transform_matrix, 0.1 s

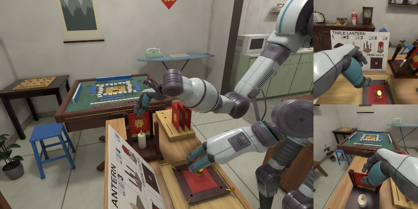R 799 -263 187, 51 -4 -86, -6 -100 1, 14, tips 21 41 153, 34 76 155, 9 75 155. L 663 111 208, 14 -53 -84, -97 -24 -1, 57, tips 22 -20 153, 30 -97 154, 5 -97 154. Camera 888 447 576, -22 -87 -44, -97 26 -3
right matrix: 0.856 -0.062 0.513 0.799 -0.047 -0.998 -0.042 -0.263 0.515 0.012 -0.857 0.187; gripper: 0.014; thumb: 0.021 0.041 0.153; index: 0.034 0.076 0.155; middle: 0.009 0.075 0.155
left matrix: 0.202 -0.970 0.138 0.663 -0.812 -0.244 -0.530 0.111 0.547 -0.005 -0.837 0.208; gripper: 0.057; thumb: 0.022 -0.020 0.153; index: 0.030 -0.097 0.154; middle: 0.005 -0.097 0.154

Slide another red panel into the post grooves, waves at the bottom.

right matrix: 0.856 -0.062 0.513 0.799 -0.047 -0.998 -0.042 -0.263 0.515 0.012 -0.857 0.193; index: 0.033 0.076 0.155
left matrix: 0.201 -0.970 0.138 0.663 -0.812 -0.244 -0.530 0.112 0.547 -0.005 -0.837 0.208; thumb: 0.022 -0.019 0.153; index: 0.030 -0.096 0.154
